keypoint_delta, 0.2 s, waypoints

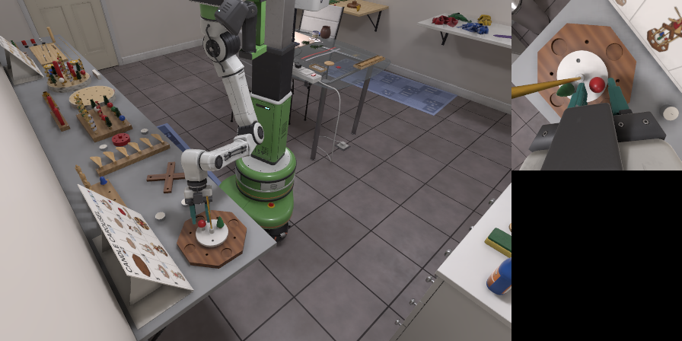R -193 869 725, 6 91 -41, -99 0 -15, 41. Base. Camera 1718, 0 66 75, 100 -1 0

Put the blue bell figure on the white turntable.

R476470531494500492482500504 B500500499
